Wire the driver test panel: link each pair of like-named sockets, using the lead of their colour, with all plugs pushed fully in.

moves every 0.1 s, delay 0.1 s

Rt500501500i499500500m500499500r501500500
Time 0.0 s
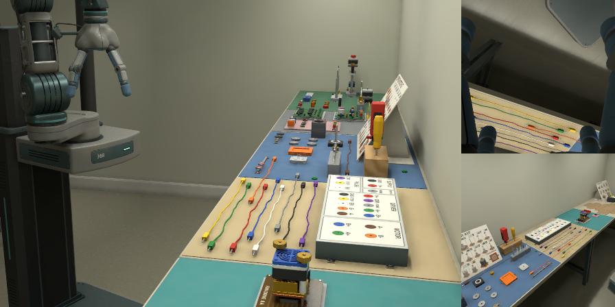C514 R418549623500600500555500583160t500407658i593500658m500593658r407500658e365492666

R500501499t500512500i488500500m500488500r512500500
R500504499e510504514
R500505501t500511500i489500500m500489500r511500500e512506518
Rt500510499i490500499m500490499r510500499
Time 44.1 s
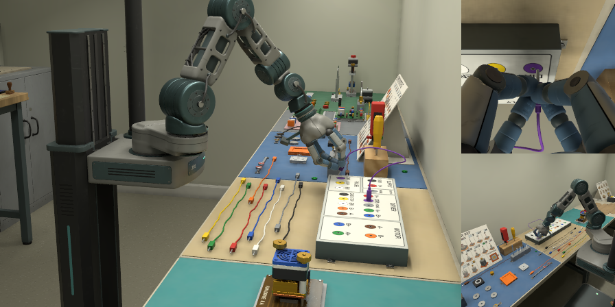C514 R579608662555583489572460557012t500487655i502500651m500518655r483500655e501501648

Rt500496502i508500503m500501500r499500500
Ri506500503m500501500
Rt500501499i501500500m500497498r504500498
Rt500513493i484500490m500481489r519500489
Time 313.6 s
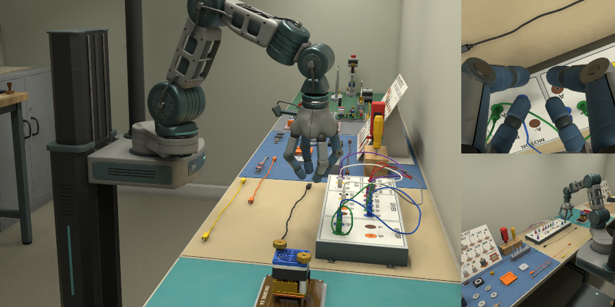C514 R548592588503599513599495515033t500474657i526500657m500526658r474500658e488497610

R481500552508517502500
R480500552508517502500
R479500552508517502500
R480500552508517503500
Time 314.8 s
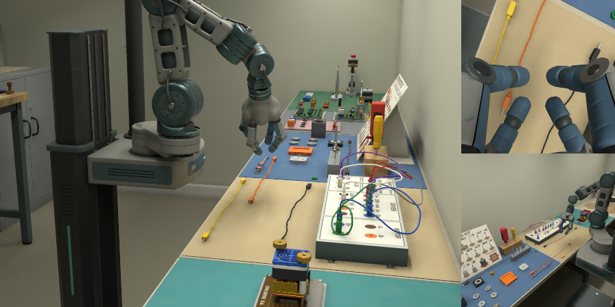C514 R522592654509591539581516443033t500474657i526500657m500526658r474500658e459492624

R480514550509516506500e504498488
R481520548509515506500e513500497
R483526542508514506500
R487531533507512506500
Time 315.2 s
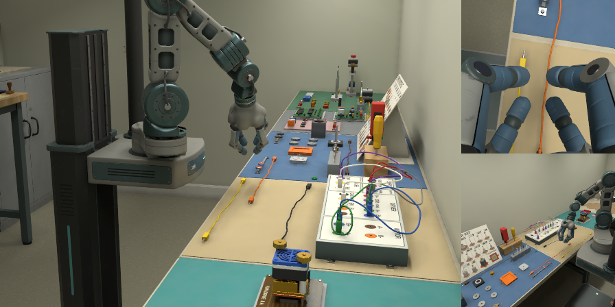C514 R514600675511587547564530429033t500474657i526500657m500526657r474500658e464492622

R491532522506510504500
R496528511504506502500e524510513
R498520504e516509509
Re507505504
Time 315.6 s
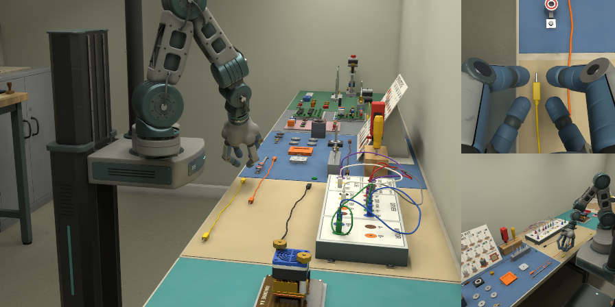C514 R512611681512585551556537426033t500474657i526500657m500526657r474500658e474495627

hold
R500501500
hold
hold
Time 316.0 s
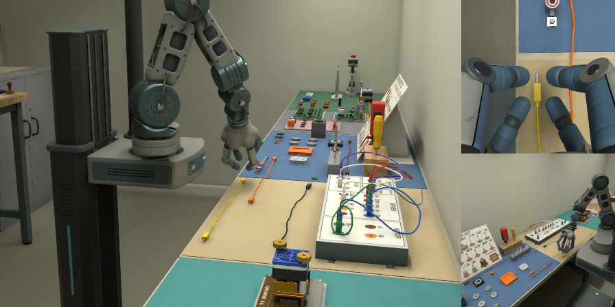C514 R512612681512585551556537426033t500474657i526500657m500526657r474500658e474496627

R500517501501498500500e514510505
R500532502501496501500e528521510
R500530501e526521509
R500518500t500504500i495500500m500495500r505500500e513512505
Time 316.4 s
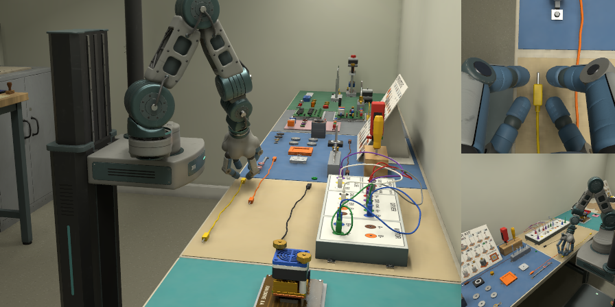C514 R512622681509585552558538428033t500474657i526500657m500526657r474500658e483502630

R499509500e503506502
R499507500t500505500i495500500r504500500e502506502
Rt500505500i495500500m500503501r497500501
Rt500505500i495500500
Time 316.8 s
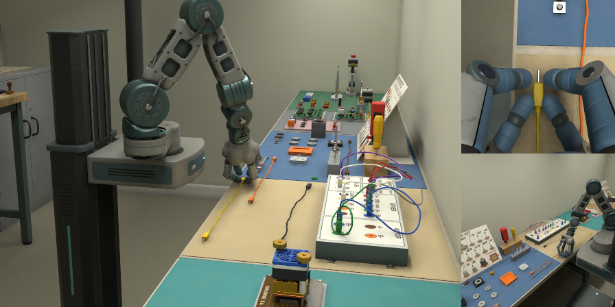C514 R512623681509585552558538428021t500479657i520500657m500519656r481500656e483504631

R500504500500500500500t500505500i495500500
Rt500505500i495500500
Rt500505500i495500500e499503500
R500503500t500505500i495500500
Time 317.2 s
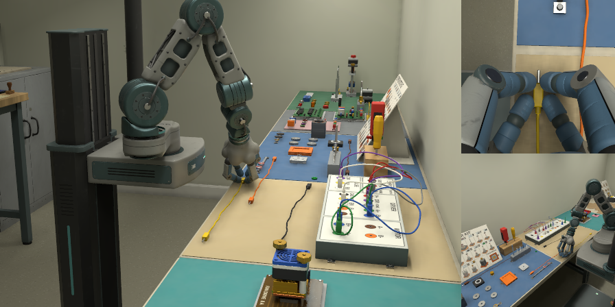C514 R512624681509585553559538428015t500485657i515500658m500519655r481500656e482504631

Rt500505500i495500500
Rt500505500i495500500
Rt500505500i494500500
Ri495500499
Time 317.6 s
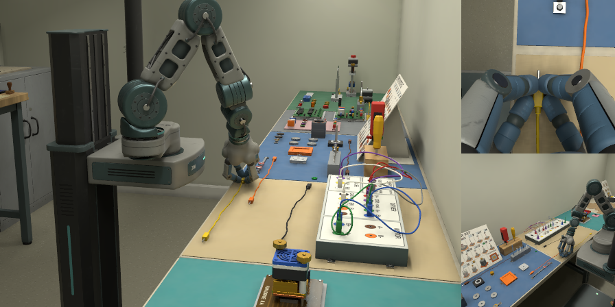C514 R512624681510585553558538428011t500490659i511500659m500520655r481500656e482504631

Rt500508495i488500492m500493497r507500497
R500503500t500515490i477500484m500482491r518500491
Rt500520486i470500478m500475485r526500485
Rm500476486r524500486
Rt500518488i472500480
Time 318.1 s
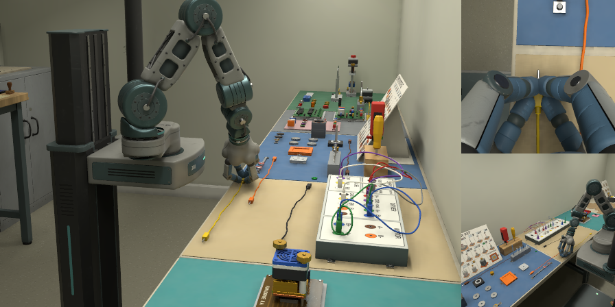C514 R512624681509584553559538428007t500492657i509500657m500517655r483500655e482504631

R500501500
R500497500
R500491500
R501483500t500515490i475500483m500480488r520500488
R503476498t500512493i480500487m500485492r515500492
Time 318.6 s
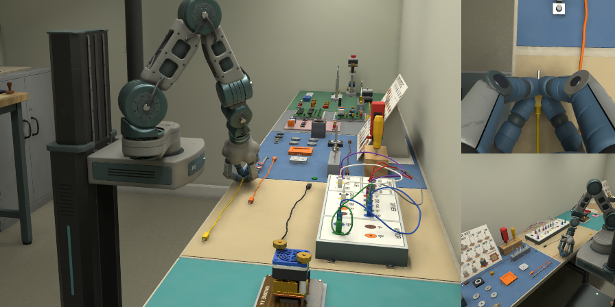C514 R512621681509585552558538428006t500492656i509500657m500517655r483500655e479502630

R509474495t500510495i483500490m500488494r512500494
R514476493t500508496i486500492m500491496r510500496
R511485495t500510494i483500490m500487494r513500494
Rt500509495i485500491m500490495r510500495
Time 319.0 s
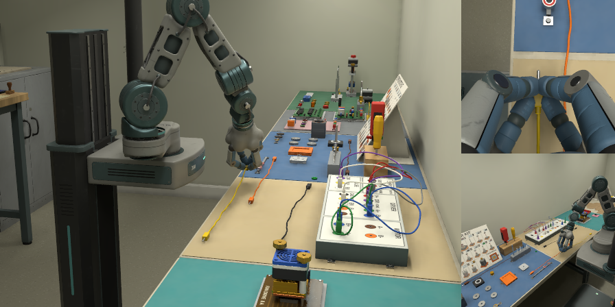C514 R516611679510585552558538428008t500491657i510500657m500518655r482500656e474498626

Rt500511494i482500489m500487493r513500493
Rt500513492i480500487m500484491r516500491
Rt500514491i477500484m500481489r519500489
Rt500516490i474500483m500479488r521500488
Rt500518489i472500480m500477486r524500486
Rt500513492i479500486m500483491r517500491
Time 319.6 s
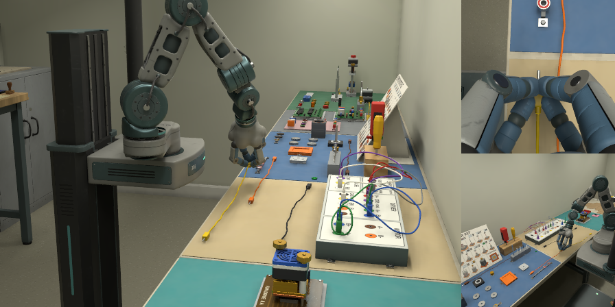C514 R516611679509585552558538428007t500492656i509500657m500518655r483500655e474498626

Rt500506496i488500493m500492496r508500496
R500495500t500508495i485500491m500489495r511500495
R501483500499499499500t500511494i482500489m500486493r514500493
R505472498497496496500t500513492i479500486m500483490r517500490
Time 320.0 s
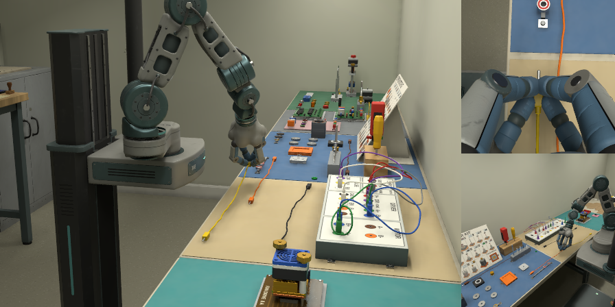C514 R516607679510585552559537428008t500491656i510500657m500518655r482500656e471497625

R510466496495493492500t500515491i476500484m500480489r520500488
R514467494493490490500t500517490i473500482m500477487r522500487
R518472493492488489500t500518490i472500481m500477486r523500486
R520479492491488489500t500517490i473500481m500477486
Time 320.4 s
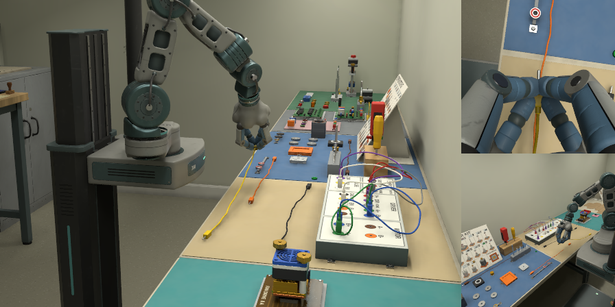C514 R522594676515588546572522435007t500492656i509500657m500517655r483500655e462493623

R521486491491488489500t500512493i480500487m500483491r517500491
R520492491490488490500t500512492i479500486
R520497491490489490500t500513492i478500485m500482490r518500490
R521500491490489490500t500515491i475500483m500479488r521500488
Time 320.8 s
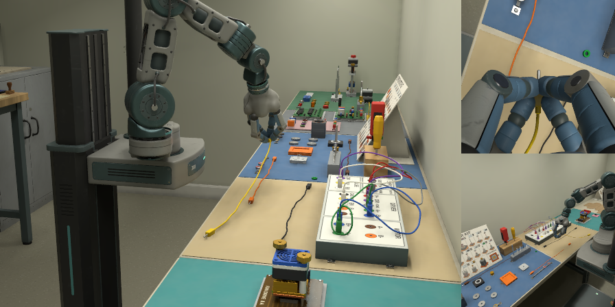C514 R531590672522591536585501447007t500492656i509500657m500518655r483500655e462493623

R521502491490488490500t500517489i473500480m500477485r523500485
R520502490490488491500i472500480
R520502490490488491500t500517489m500477486r523500486
R521501490489488491500
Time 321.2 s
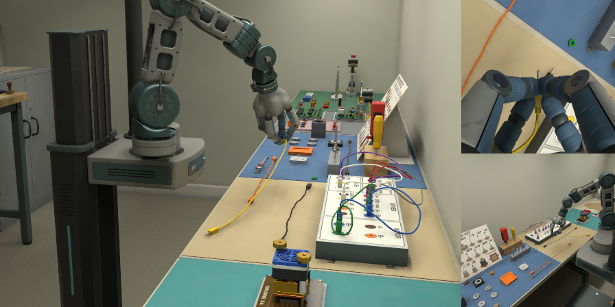C514 R540591668528592527592482465006t500492656i509500657m500517655r483500655e466493624

R521502490489488492500
R521502490489488492500
R521502490488488492500
R521502490488488492500
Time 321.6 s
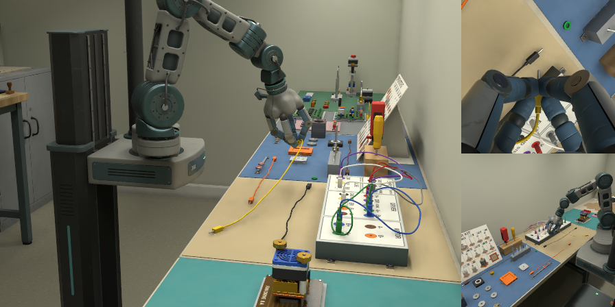C514 R550591663535592518593467486006t500492656i509500657m500517655r483500655e471494626

R521502489488489493500
R521501489488489493500
R521501490487488494500
R521502490487488494500e511506508
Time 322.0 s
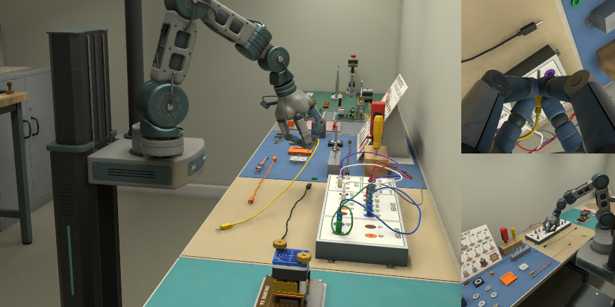C514 R559592658542591508590458510006t500492656i509500657m500517655r483500655e476495629

R522502489487488494500
R520502488487488495500
R522502489487489495500
R522505489486489495500
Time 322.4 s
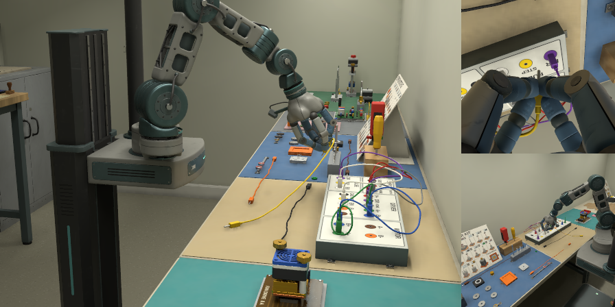C514 R569593653548588499583455534006t500492656i509500657m500517655r483500655e481497631

R519510490486489495500
R516517492487490496500
R511527494489492497500
R506530496493494498500
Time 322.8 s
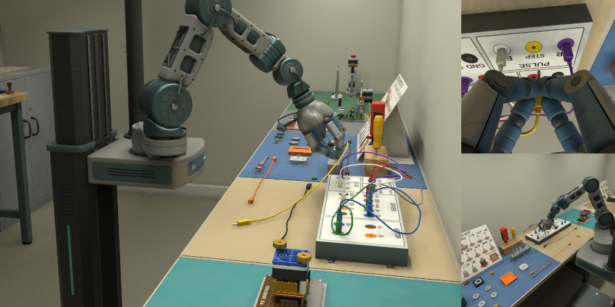C514 R576600649553584490574460554006t500492656i509500657m500517655r483500655e489500636

R502527499497497499500
R500519500
Rt500515491i475500483m500479488r521500488
Rt500510495i483500490m500488494r512500494
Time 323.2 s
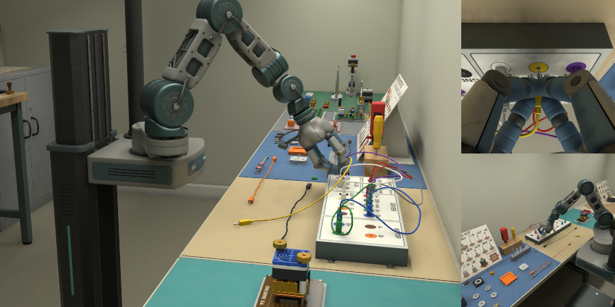C514 R576609649554583489572460557006t500492656i509500657m500517655r483500655e494504639

R499500500t500507497i487500493m500492496r508500496
Rt500508496i485500492m500490495r509500495
R500500500t500511494i482500489m500487493r513500493
Rt500513493i479500487m500484492r516500492
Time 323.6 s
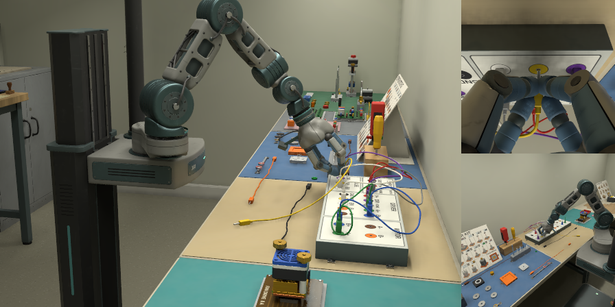C514 R576609649554583489572460557008t500491657i510500657m500518655r482500655e494504639

Rt500514491i476500484m500481489r519500489
Rt500516490i474500482m500479488r521500488
Rt500511493i480500487m500486492r514500492
R497502500498500494500t500507496i487500492m500492496r508500496
R493505501496500486500
R494506501496500484500t500509495i484500490m500489494r511500494
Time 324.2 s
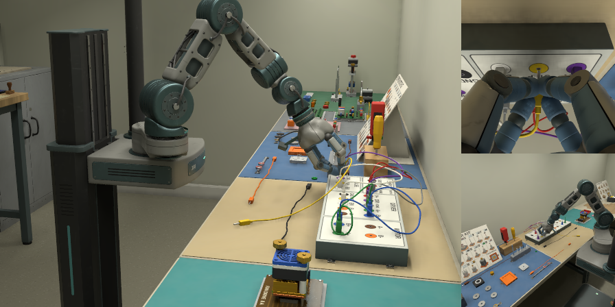C514 R576609649559580488570457557008t500492656i510500657m500518655r482500655e493504641

R499505500497500487500t500511493i480500488m500485492r514500492
R502504499498500492500t500513493i478500486m500482491r517500491
R503502500t500515491i475500484m500480489r520500489
R502502500500500501500t500516490i473500481m500477487r522500487
